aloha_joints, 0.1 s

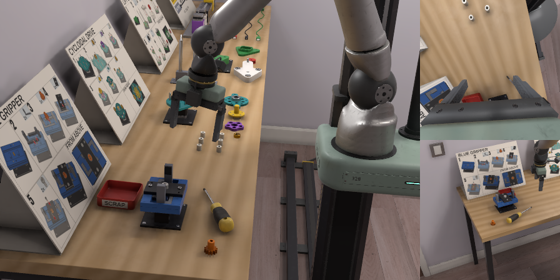R joints 66 17 -10 121 -1 38 -56, 143 -426 137, -4 -11 -99, 31 94 -11, 104. Torso joints 492. Camera 1626 -270 765, -91 -7 -40, -10 99 4
[1.151, 0.292, -0.171, 2.104, -0.021, 0.656, -0.982, 0.95, 0.492]

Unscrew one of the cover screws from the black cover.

[1.051, 0.327, -0.247, 2.045, 0.039, 0.693, -0.583, 0.87, 0.492]
